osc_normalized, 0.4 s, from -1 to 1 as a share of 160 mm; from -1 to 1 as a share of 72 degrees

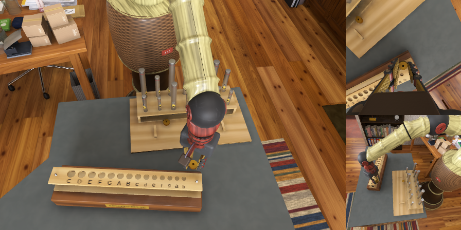R 776 -242 160, -1 0 -100, 86 50 -1, 25. Camera 1012 -478 860, -49 32 -81, 52 85 2

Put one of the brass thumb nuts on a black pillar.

[0.238, -0.078, 0.052, 0.001, 0.000, 0.302, 1.00]
